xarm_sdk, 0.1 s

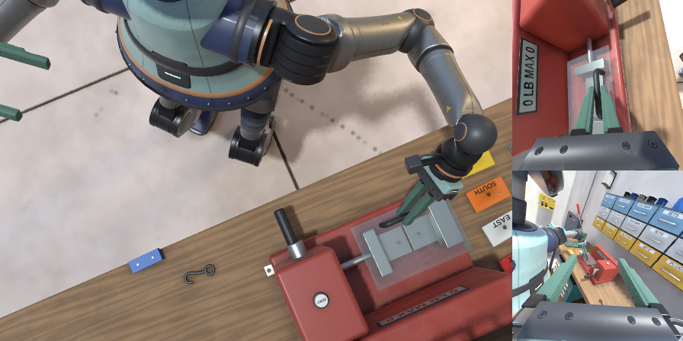R 296 -101 1321, -10 99 -7, 93 12 34, 80. L 227 534 999, 65 -7 -76, -62 -62 -47, 12. Camera 355 278 1964, -11 -6 -99, -37 93 -1
right.set_servo_cartesian([296.0, -101.0, 1321.4, 101.5, -69.6, 175.2])
right.set_gripper_position(850)
left.set_servo_cartesian([227.0, 534.2, 998.8, -147.9, -26.6, -60.6])
left.set_gripper_position(122)

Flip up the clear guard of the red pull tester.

right.set_servo_cartesian([296.2, -101.1, 1321.4, 101.5, -69.6, 175.2])
left.set_servo_cartesian([233.5, 540.8, 1019.5, -149.6, -27.3, -59.9])
left.set_gripper_position(4)
